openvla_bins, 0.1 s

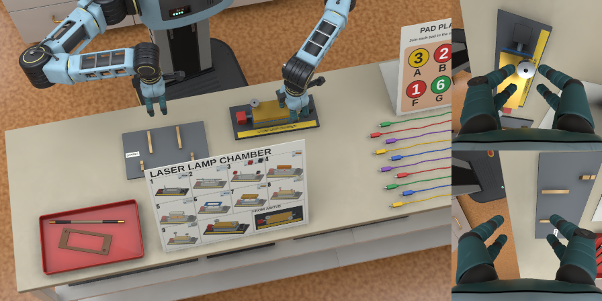R -200 -149 1895, 1 39 92, 16 91 -38, 70, tips 19 -43 131, 19 43 131, -19 43 131, -19 -43 131. L 192 -120 1926, 1 38 92, 41 84 -35, 34, tips 18 25 131, 19 -25 131, -19 -25 131, -19 25 131. Base. Camera 2625, -1 -39 -92

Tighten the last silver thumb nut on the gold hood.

128 128 128 128 128 128 160 128 128 128 128 128 128 128 128 128 128 128 128 130 130 128 127 111 87 78 128 128 128 128 128 128 128 128 128 128 128 128 128 128 128
